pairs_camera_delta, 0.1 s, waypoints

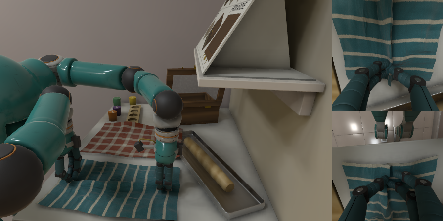R -278 190 662, -1 93 37, 12 -37 92, 1, tips 0 -6 146, 12 19 146, -12 6 147. L -3 206 635, -3 93 36, 13 -35 93, 0, tips 0 9 145, 12 -3 147, -12 -3 146. Base. Camera 1269, 2 -93 -37

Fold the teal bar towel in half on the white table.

R: position x=+0 y=-9 z=-4 rotation rx=+0.1 ry=+0.1 rz=-0.1 grip=-1 thumb thumb_x=+0 thumb_y=+7 thumb_z=-2 index index_x=+0 index_y=-3 index_z=+0 middle middle_x=+0 middle_y=-7 middle_z=-2 | L: position x=+0 y=-9 z=-3 rotation rx=-0.1 ry=+0.5 rz=+0.1 thumb thumb_x=+0 thumb_y=-22 thumb_z=-12 index index_x=+0 index_y=+18 index_z=-10 middle middle_x=+0 middle_y=+17 middle_z=-9 | base forward=+0 left=+0 turn_left=+0.0
